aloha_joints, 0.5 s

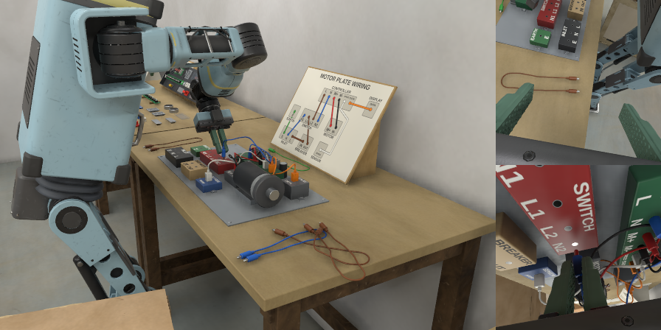R joints 107 -8 -121 92 -84 99 8, 346 -53 73, 0 -65 -76, 100 -1 0, 10. L joints -26 55 62 130 124 -102 116, 212 380 251, 0 -70 -71, -100 -1 1, 99. Torso joints 480. Base. Camera -190 -1262 518, 43 83 -35, 89 -46 0
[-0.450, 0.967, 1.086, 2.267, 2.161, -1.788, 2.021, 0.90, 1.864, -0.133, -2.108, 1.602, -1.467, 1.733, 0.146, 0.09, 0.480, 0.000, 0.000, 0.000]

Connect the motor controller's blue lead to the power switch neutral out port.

[-0.450, 0.967, 1.086, 2.266, 2.161, -1.789, 2.020, 0.90, 1.846, -0.146, -2.117, 1.576, -1.476, 1.727, 0.140, 0.00, 0.480, 0.000, 0.000, 0.000]
